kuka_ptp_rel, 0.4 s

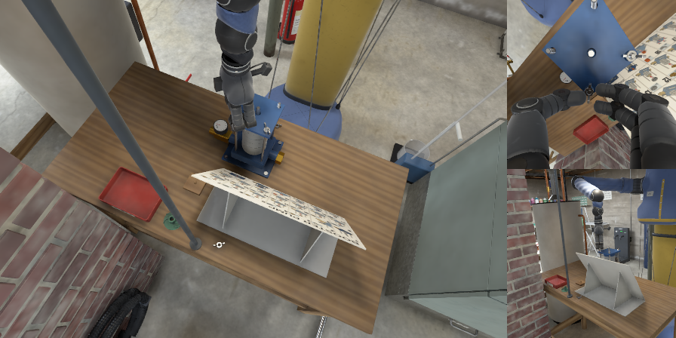R joints 99 30 -112 105 -71 2 120, 737 -120 249, 1 0 -100, 72 70 1, 12, tips 0 -20 158, 15 15 160, -15 15 159. Torso joints 883. Base. Camera 1148 63 900, -40 -11 -91, -39 92 6

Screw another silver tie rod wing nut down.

PTP_REL {A1 2.22, A2 -0.85, A3 -1.73, A4 -0.46, A5 1.44, A6 2.34, A7 0.18}
GRIP(64.1)
SET_thumb({thumb_x 0.0, thumb_y -23.2, thumb_z 15.4})
SET_index({index_x 0.0, index_y 24.1, index_z 16.2})
SET_middle({middle_x 0.0, middle_y 24.0, middle_z 16.2})
